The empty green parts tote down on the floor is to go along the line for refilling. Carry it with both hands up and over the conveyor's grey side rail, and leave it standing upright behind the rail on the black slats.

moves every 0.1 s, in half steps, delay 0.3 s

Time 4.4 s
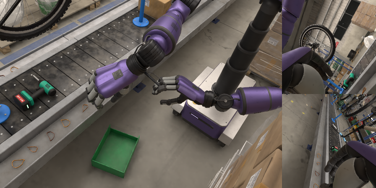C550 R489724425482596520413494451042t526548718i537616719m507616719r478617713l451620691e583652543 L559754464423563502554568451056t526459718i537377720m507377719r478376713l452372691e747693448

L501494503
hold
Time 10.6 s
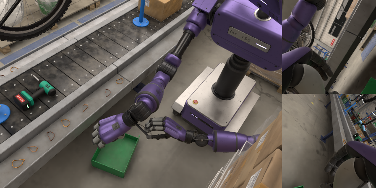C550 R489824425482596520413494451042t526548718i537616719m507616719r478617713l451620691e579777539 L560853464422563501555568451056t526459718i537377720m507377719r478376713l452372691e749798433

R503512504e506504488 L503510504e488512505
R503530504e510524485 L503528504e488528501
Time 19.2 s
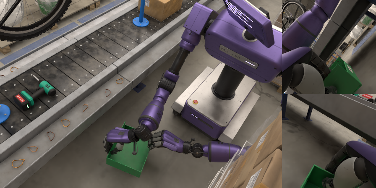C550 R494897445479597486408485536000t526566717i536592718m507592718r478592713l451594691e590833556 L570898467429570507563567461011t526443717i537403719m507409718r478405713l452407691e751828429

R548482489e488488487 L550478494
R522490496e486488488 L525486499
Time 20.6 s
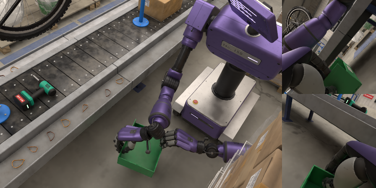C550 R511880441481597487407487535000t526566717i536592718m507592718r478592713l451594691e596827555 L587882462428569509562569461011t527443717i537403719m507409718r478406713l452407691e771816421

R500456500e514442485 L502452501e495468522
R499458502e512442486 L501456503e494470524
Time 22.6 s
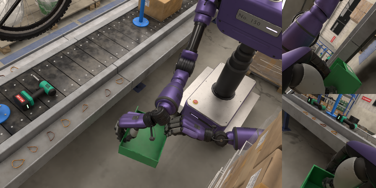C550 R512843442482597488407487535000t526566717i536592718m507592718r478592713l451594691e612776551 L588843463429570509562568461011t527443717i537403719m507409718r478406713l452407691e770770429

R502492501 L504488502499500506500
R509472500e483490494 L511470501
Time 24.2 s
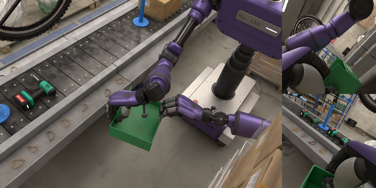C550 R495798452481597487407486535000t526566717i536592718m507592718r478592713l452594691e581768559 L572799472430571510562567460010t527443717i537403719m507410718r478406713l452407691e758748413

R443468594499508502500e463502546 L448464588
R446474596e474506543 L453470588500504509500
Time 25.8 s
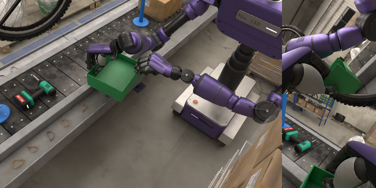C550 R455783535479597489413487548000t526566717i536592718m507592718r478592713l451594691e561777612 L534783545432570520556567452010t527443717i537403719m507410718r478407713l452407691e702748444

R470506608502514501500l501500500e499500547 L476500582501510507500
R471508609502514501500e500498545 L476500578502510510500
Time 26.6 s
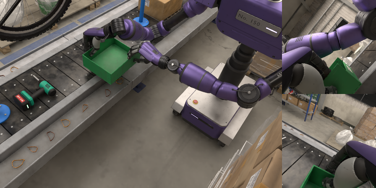C550 R444785576478597492421487560000t526566717i536592718m507592718r478592713l452594691e562779639 L523786576435570529548568445010t527443717i537403719m507410718r478407713l452407691e682741465

R493534530503506504500 L498530530
R497532514 L502526514
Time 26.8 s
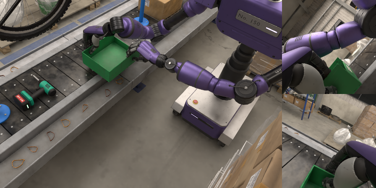C550 R441788587478597492423488562000t526566717i536592718m507592718r478592713l452594691e564779644 L521789583436570532546568443010t527443717i537403719m507410718r478407713l452407691e678739470

R500524504 L505518507
R499512502 L505506503
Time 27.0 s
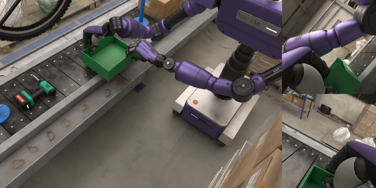C550 R440792591478597493423488563000t526567717i536592718m507592718r478592713l452594691e566780647 L520793587437570532546568443010t527443717i537403719m507410718r478407713l452407691e677740475

hold
hold
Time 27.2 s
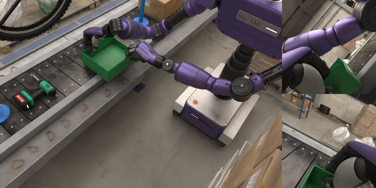C550 R440795592477597493424487563000t526567717i536592718m507593718r478592713l451594691e568781648 L519795588436570532546568443011t526443717i537403719m507409718r478406713l452407691e677743478

L504502502t501484496i499510497m500504498r501505498
Lt500495499i500503499m500501499r500502499
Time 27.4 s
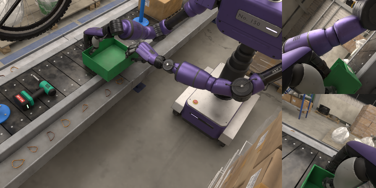C550 R440796592477597493424486564000t526567717i536592718m507593718r478592713l451594691e568782648 L520796588436570531546568442011t526443717i537402719m507409718r478405713l452407691e678744478

Lt500501500i500499500m500499500r500499500l500499500
Lt500502500i500499500m500498500r500498500l500497500
Lt500504500i500499499m500497499r500497499l500496500
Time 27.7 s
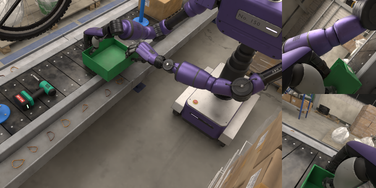C550 R440796592477597494424486564000t526567717i536592718m507593718r478592713l451594691e568782648 L520796588436570531546568442011t526443717i537402719m507409718r478405713l452407691e678743478

Lt500505500i500497499m500495499r500496499l500494500
L502504501t501513501i500485500m500478502r500485500l500483500
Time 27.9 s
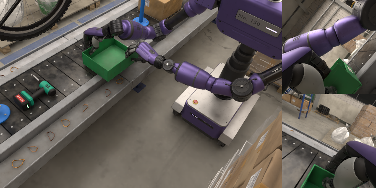C550 R440796592477597494424486564000t526567717i536592718m507593718r478592714l451595691e568782648 L520796588436570532545568442014t526443717i537399720m507407719r478403714l452407691e678744479

Lt501515501i499482500m500480501r501484499
R503498499 Lt501513500i500488500m500484500r500485500l498481500
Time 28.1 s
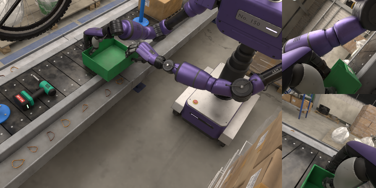C550 R440796592477597494424486564000t526567717i536592718m507593718r478592714l451595691e568782648 L520796588435569532544569443017t525445717i537398720m507406718r478402713l452404691e678745479

Lt500503500i500498500m500495500l500488500
Rt503522493i499488496m500496498 L501496498t500496500
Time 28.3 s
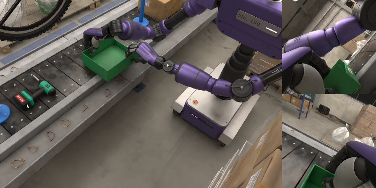C550 R440796592477597494424486564000t526567717i536593718m507593718r478592714l451595691e568782648 L520796588434568533544570443028t525450717i537393719m507399718r478397713l452398691e679747479

R502500501 L502482492t500492500
R502498501500500500500 L502498501
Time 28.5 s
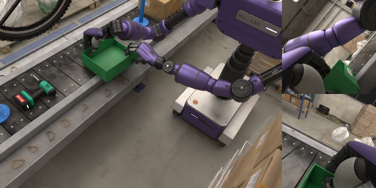C550 R440796592477597494424486564000t526568717i536593718m507593718r478592713l452594691e568782648 L520796588434568533544570443051t526460718i537381719m507385719r478385712l451386691e679747480

R502496501 Lt500496500
Lt500498500
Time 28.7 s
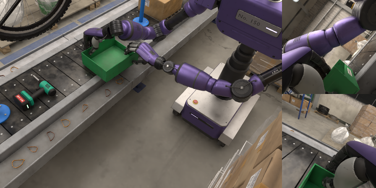C550 R440796592476597494425486564000t526568717i536594719m507593718r478592713l452594691e569782648 L520796588434568533544570443051t526460718i537383719m507383719r478382713l451379691e680747480

Lt500498500
hold
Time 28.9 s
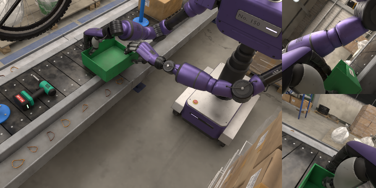C550 R440796592476597494424486564000t526568717i536594719m507593718r478592713l452594691e569782648 L520795587434568533544570444046t526455717i537383719m507383720r478382713l452378691e679746478

hold
L499490493
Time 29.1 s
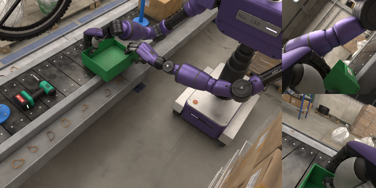C550 R440796592476597493424486564000t526568717i536594719m507593718r478592713l452594691e569782648 L520796588434568533544570443044t526454717i537383719m507383720r478382713l452378691e680747479

L495478479
L494466463
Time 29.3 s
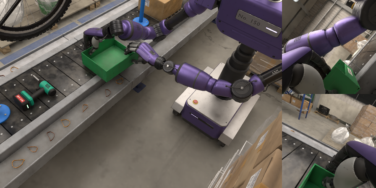C550 R440796592476597493424486564000t526568717i536594719m507593718r478592713l452594691e569782648 L520796588434568533544570443045t526454718i537383719m507383720r478382713l452378691e680747479

L498460452
R491498509 L512456441t500501500
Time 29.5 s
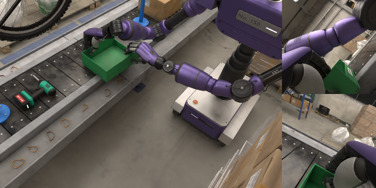C550 R440796592476597493424486564000t526568717i536594719m507593718r478592713l452594691e569782648 L520796588434568533544570443044t526454718i537383719m507383720r478382713l452378691e680747479

R476500521 L530456437
R455502540 L541460447
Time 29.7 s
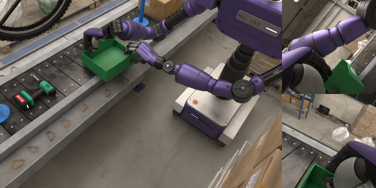C550 R440796592476597493424486564000t526568717i536594719m507593718r478592713l452594691e569782648 L519792584434568532544570444043t526453717i537383719m507383720r478382713l452378691e679744476

R435502557 L541472460
R421500567e464470513 L540482471
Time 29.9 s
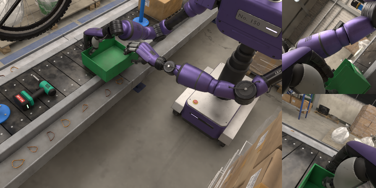C550 R439796593476597494424486564000t526568717i536594719m507593718r478591713l452594691e569782648 L519787577434568532544570443043t526453717i537383719m507383720r478382713l452378691e680740469

R417498570e461466514 L541486472
R420496569e466468510 L545488474
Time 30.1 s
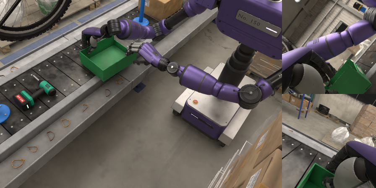C550 R435797596477597494424486564000t526568717i536594719m507593718r478590713l452594691e567781649 L524783571433567532544570444044t526454718i537383719m507383720r478382713l452378691e683739461

R427496564t502521492i500486494m501496498r500498499l500499500e470470505 L549488475
R440496555 L551492475
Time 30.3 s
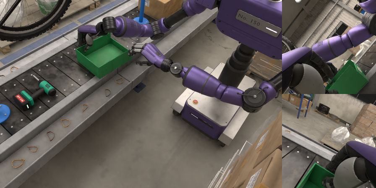C550 R427798603478597493424487564000t527568717i536594719m507593718r478590713l452594691e564778651 L528781567433567532544570444044t526454718i537383719m507383720r478382713l452378691e687738455

R453496543 L553492475
R469494529 L549496478
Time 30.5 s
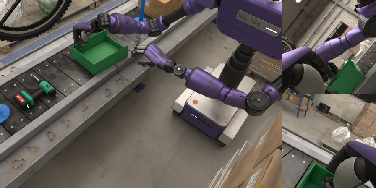C550 R418798610479598493424488564000t527568717i536594719m507593718r478590713l452594691e560774653 L532779564433567532544570444044t526454718i537383719m507383720r478382713l452378691e690739450

R484494519 L541496485
R495494509 L527498491
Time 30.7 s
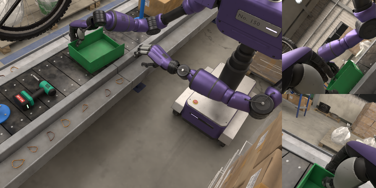C550 R411798615479598493424489564000t527568717i537594719m507592718r478590713l452593691e557770654 L538778561433567532544570444044t526454718i537383719m507383720r478382713l452378691e695739445

hold
hold
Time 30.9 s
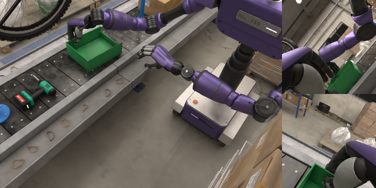C550 R407798619479598493424488564000t527567717i537594719m508592718r478590713l452593691e555769654 L543777558433567532544570444044t526454718i537383719m507383720r478382713l452378691e699740441

hold
hold
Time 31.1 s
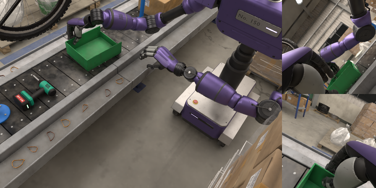C550 R406798620478597493424487564000t527567717i537594719m508592718r478590713l452593691e555769655 L546777557433567532543570444044t526454718i537383719m507383720r478382713l452378691e702741439

hold
hold
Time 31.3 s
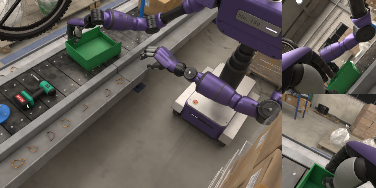C550 R406798620477597494424486564000t527567717i537594719m508592718r478590712l452593691e556769655 L546777557434567533544570444044t526454718i537383719m507383720r478382713l452378691e701740438

L503500504
R503496504
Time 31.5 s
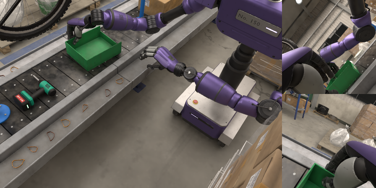C550 R406798620477597494425486564000t527567717i537594719m508592718r478590712l452593691e556769655 L546777557434568533544570443044t526454718i537383719m507383720r478382713l452378691e701739438

hold
Rt500522492r500499500
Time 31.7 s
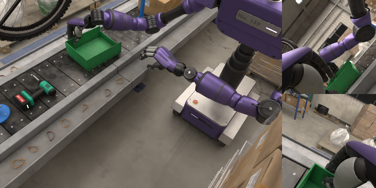C550 R406798620477597494425486564000t527567717i537594719m508592718r478590712l452593691e556769655 L546777557434568533544570443044t526454718i537383719m507383720r478382713l452378691e701739438

hold
Rt500515495i499490497m500498499
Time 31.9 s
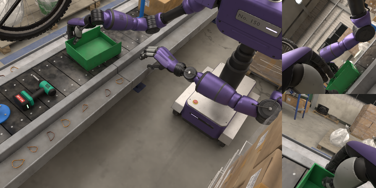C550 R406798620477597494425486564000t527567717i537594719m508592718r478590712l452593691e556769655 L546777557434568533544570443044t526454718i537383719m507383720r478382713l452378691e701739438

R502498501t500504499i500497499m500499500r500499500
Rt500499500i500501500m500501500r500501500l500501500
Rt500498500i500502500m500502500r500502499l500503500
Rt500497500i500503500m500504500r500504499l500504500
Rt500496500i500505500m500506500r500506500l500506500
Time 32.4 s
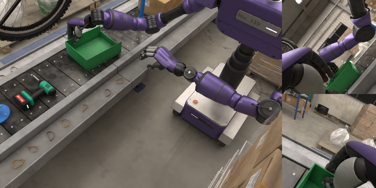C550 R406798620477597494425486564000t527567717i537594719m507593718r478590713l452593691e556769655 L546777557434568533544570443044t526454718i537383719m507383720r478382713l452378691e701739438

Rt500487500i500514500m500515501r501512499l500517500
Rt500487500i500515500m500516501r500520500l500514500
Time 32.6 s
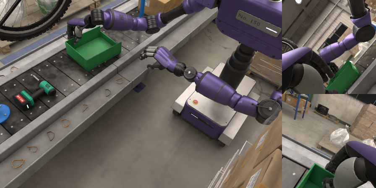C550 R406798620477597494425486564003t527565717i537596719m507594718r478591713l452594691e556769655 L546777557434568533544570443044t526454718i537383719m507383720r478382713l452378691e701739438

Rr500514500l501512500
Rm500506500r500510501l500509500
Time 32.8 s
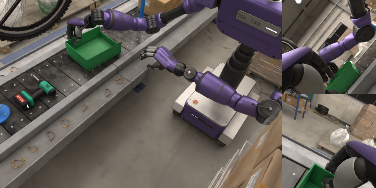C550 R406797620476597494425486564008t527563717i537598719m507597718r478594712l452597691e556769655 L546777557434568533544570443044t526454718i537383719m507383720r478382713l452378691e701739438

hold
Ri499501500l499504500
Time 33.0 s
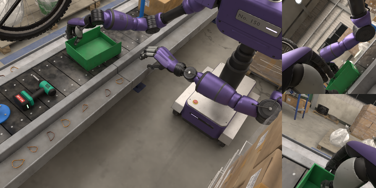C550 R406798620476597494424486564028t527554717i537608719m507608719r479604712l452610691e556769655 L546777557434568533544570443044t526454718i537383719m507383720r478382713l452378691e701739438

R502492501t499500500
R503472499
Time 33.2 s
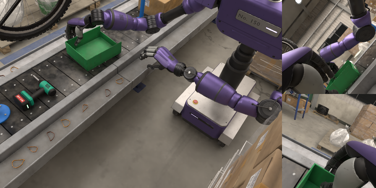C550 R406798620476597494424486564036t527551717i537613719m507613719r478612712l453614691e556769655 L546777557434568533544570443044t526454718i537383719m507383720r478382713l452378691e701739438

R505448498
R509424496
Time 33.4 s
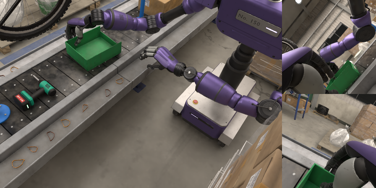C550 R406798620476597494425486564037t527550717i537613719m507614719r479614712l452618691e556769655 L546777557434568533544570443044t526454718i537383719m507383720r478382713l452378691e701739438

R515414492503500504500e474476489
R526414484512504513500e485486495
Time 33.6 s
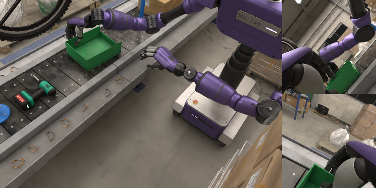C550 R406796620476597494425486564037t526550717i536613719m507614719r479614712l452618691e555769655 L546777557434568533544570443044t526454718i537383719m507383720r478382713l452378691e701739438

R533422479519506521500
R534434477521506524500
